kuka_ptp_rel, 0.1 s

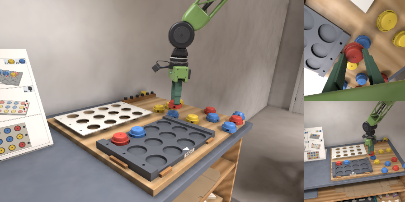R joints -3 59 83 0 39 -10, 993 52 89, -1 0 -100, 22 -97 0, 36. Torso joints 783. Base. Camera 1021 793 301, 8 -96 -28, -99 -10 5

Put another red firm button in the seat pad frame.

PTP_REL {A1 -1.15, A2 0.81, A3 -1.95, A4 -0.01, A5 1.12, A6 1.16}
GRIP(27.5)
